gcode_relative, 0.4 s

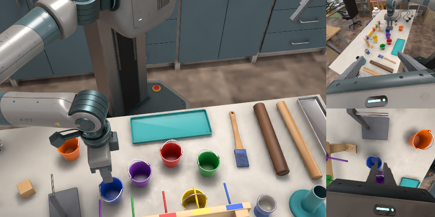R 447 -482 83, 4 -2 -100, -82 56 -5, 21. L 643 74 357, -7 -79 -61, -99 11 -4, 128. Camera 839 -663 881, -44 44 -79, 70 71 0

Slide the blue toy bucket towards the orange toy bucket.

T1 G91 G1 X0.9 Y1.7 Z-22.9 A-1.2 B-0.9 C0.9 S20.6
T2 G91 G1 X0.0 Y0.1 Z0.0
